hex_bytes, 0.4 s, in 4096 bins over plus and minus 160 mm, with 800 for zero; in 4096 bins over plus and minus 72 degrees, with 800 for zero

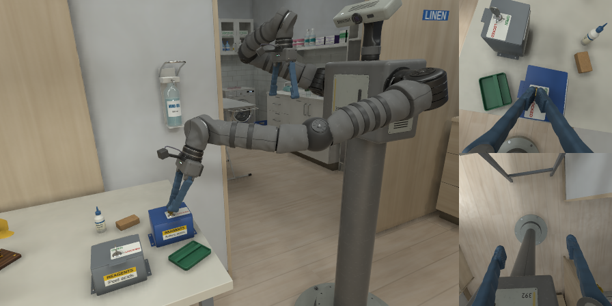R 198 123 1094, 0 100 0, -44 0 90, 124. L -193 412 783, -39 90 -17, -43 -2 90, 1. Camera 521, -1 30 95, 100 5 0

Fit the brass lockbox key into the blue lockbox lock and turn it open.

8008008008008008000008078217F77FB80A593FF0
